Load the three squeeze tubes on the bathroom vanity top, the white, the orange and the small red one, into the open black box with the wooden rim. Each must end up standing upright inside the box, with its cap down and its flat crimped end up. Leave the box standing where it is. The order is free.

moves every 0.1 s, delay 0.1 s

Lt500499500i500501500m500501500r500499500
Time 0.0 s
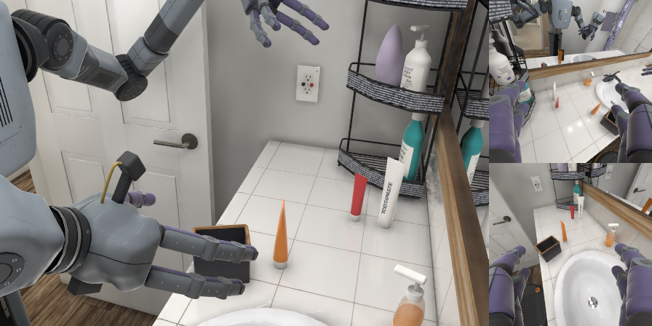C529 R481586361549555567580503439151t522413676i522587676m478587676r478413676e364618315 L529551505557547432429486431151t522588676i522412676m478412676r478588676e412594555

L503505497t500491500i500509500m500509500r500491500
L509514493501500501500t500488500i500512500m500512500r500488500
L516523489504501503500t500489500i500511500m500511500r500489500
L521529485508502505500t500492500i500511500m500511500r500489500
L523532483511502507500t500495500i500511500m500511500r500489500
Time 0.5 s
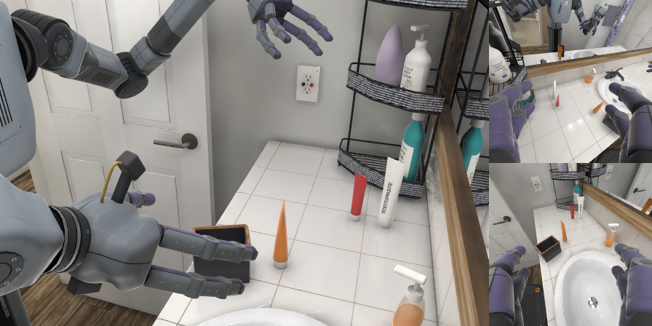C529 R481586361549555567580503439151t522413676i522587676m478587676r478413676e364618315 L534559502554552434428487431131t522575676i522425676m478425676r478575676e413592556

L523530484513502508500t500495500i500511500m500511500r500489500
L520526485513503508500t500494500i500511500m500511500r500489500
L518524486512502507500t500493500i500511500m500511500r500489500
L517522488512502507500t500492500i500511500m500511500r500489500
L514517490510502506500t500492500i500512500m500512500r500488500
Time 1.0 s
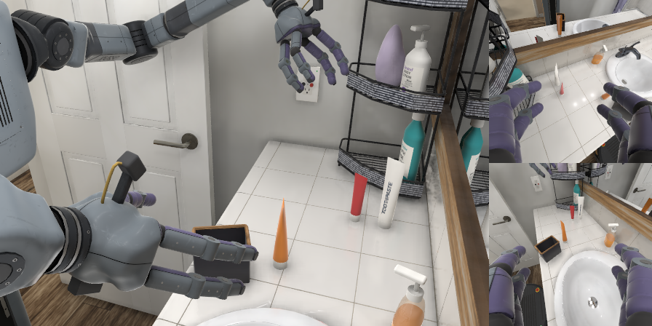C529 R481586361549555567579503439151t522413676i522587676m478587676r478413676e364618315 L546575494541573446426492433105t522566676i522441676m478441676r478559676e422570562

L511513493508501504500t500491500i500512500m500512500r500488500
L509512493507501504500t500491500i500512500m500512500r500488500
L510513493506501504500t500491500i500512500m500512500r500488500e514444489
L512515492507501504500t500491500i500512500m500512500r500488500e519450482
L514518489509502505500t500489500i500512500m500512500r500488500e525454475
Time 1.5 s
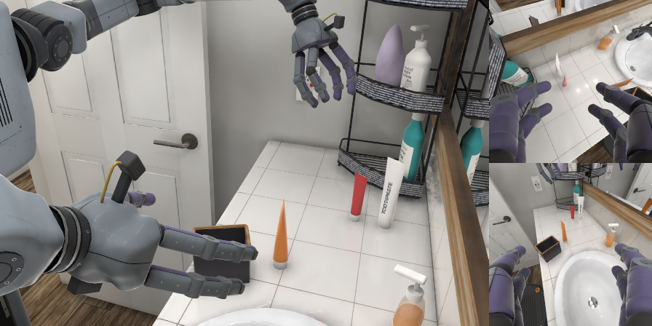C529 R481586361549555567580503439151t522413676i522587676m478587676r478413676e364618315 L551584490532584457425495434074t522552676i522459676m478459676r478541676e429537560

L516518488510502506500t500488500i500512500m500512500r500488500
L517524486511502507500t500488500i500511500m500511500r500489500
L519528485513503508500t500488500i500506500m500506500r500494500
L519532485514503509500t500487500i500504500m500504500r500496500
L518535486514503509500t500497499i500505499m500505499r500495499
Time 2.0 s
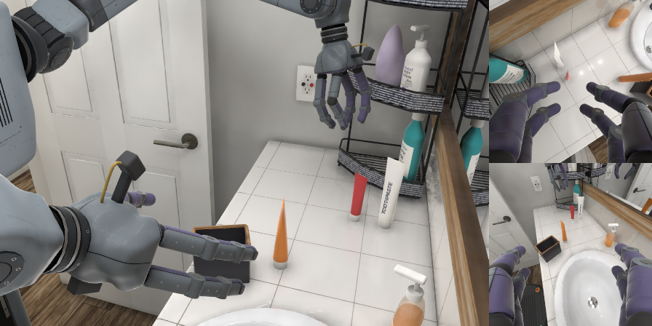C529 R481586361549555567579503439151t522413676i522587676m478587676r478413676e364618315 L561598484517595476422498437041t522534676i522473676m478473676r478527676e447515541

L514538488512503507500t500488496i500520493m500520493r500480493
L511539490509502505500t500498499i500502499m500502499r500498499
L507533495505501502500t500487497i500513495m500513495r500487495
L503525499t500501502i500489503m500489503r500511503
L500513501i500492503m500492503r500508503
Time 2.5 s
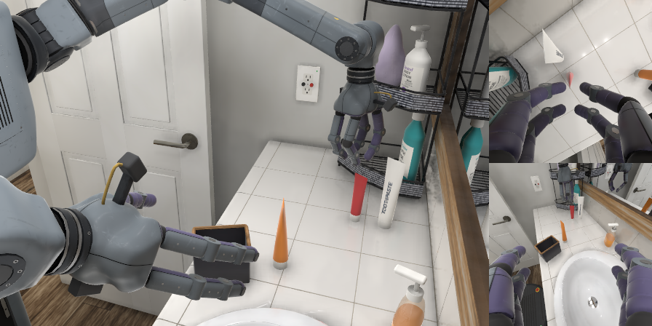C529 R481586361549555567579503439151t522413676i522587676m478587676r478413676e364618315 L567618479505600492420499440017t522522674i522485672m478485672r478515672e465518518

hold
hold
hold
L500507499t500497500i500504500m500504500r500496500
L499516500t500495500i500505500m500505500r500495500
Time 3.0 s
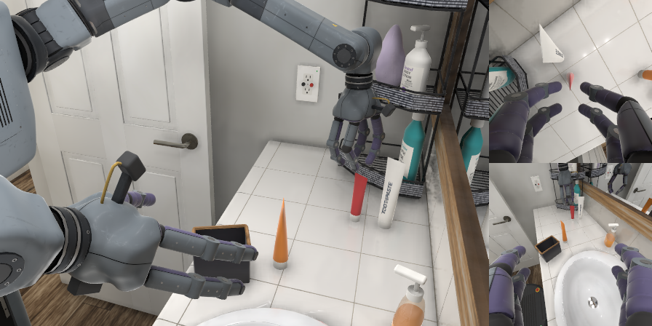C529 R481586361549555567580503439151t522413676i522587676m478587676r478413676e364618315 L567620479506599492420500440030t522525676i522475676m478475676r478525676e466519518

L499520500500501500500i500505500m500505500r500495500
L500520500t500495500i500505500m500505500r500495500
L500516500t500496500i500505500m500505500r500495500
L499513500t500496500i500505500m500505500r500495500
Lt500496500i500506500m500506500r500495500
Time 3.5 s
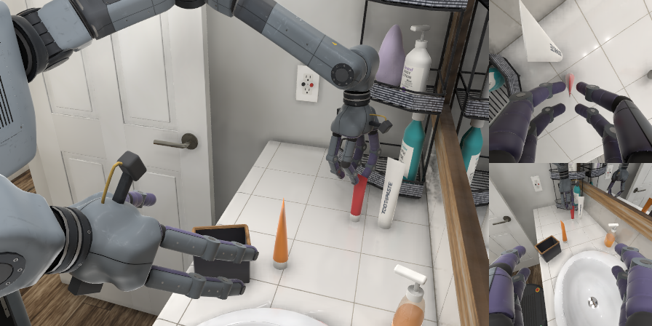C529 R481586361549555567580503439151t522413676i522587676m478587676r478413676e364618315 L566630479506599492420500441016t522518676i522483676m478483676r478517676e468523517

L500502500t500496500i500505500m500505500r500495500
Lt500496500i500506500m500506500r500494500
Lt500496500i500506500m500506500r500494500
Lt500496500i500506500m500506500r500494500
Lt500496501r500495500
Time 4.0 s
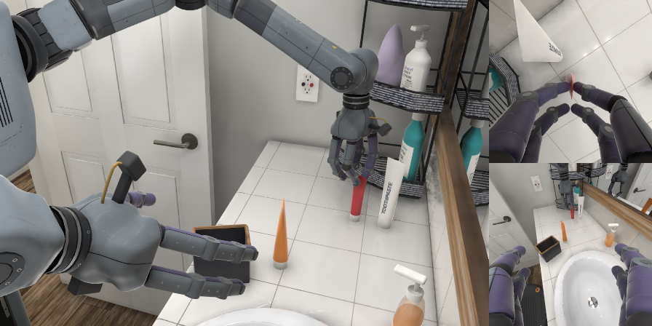C529 R481586361549555567580503439151t522413676i522587676m478587676r478413676e364618315 L567631479506599491420500441002t522512676i522490676m478491676r478509676e468523517

Lt500495498i500509496m500509496r500491496
L499500500t500483491i500527485m500526485r500474485
Lt500472482i500542471m500541472r500460472
Lt500469480i500544467m500544468r500457468
L500498500t500469481i500545467m500544468r500457468
L500489500t500470482i500545468r500457469
